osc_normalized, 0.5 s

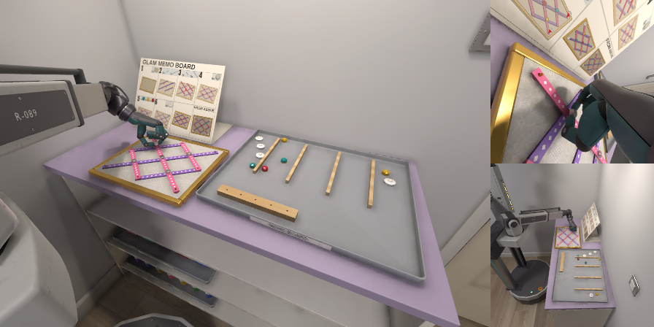R 564 298 28, -23 -36 -91, 85 -52 -1, 0, tips 18 34 104, 19 60 104, 7 33 77, -8 30 70, -17 31 62. Base. Camera 124 -349 458, 69 42 -58, 51 -86 -1

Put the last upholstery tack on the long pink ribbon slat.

[-0.001, -0.002, -0.013, 0.000, 0.000, 0.000, 1.00, -0.005, -0.001, -0.006, -0.004, 0.004, 0.006, 0.000, 0.000, 0.007, 0.000, 0.000, 0.000, 0.000, 0.000, 0.000, 0.000, 0.000, 0.000]
